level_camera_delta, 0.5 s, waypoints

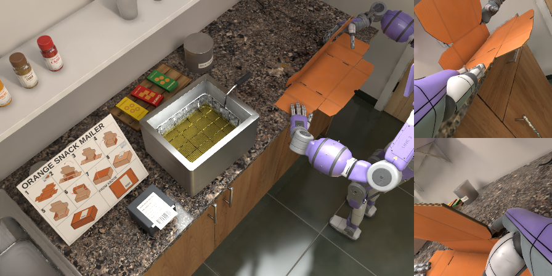R 558 1245 1318, -39 34 -86, -89 10 44, 96, tips 15 -12 123, 20 98 126, 4 106 126, -12 107 122. L 357 1366 946, 3 95 31, -12 31 -94, 30, tips 56 -104 74, 27 -143 97, 4 -154 101, -18 -144 98. Base. Camera 2234, 0 83 55, 100 1 0

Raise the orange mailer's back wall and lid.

R492476533479522485500t500500500i501507498m500500500r500500500 L520479500495498499493t500500500i497504504m497510510r498501502 B500500500
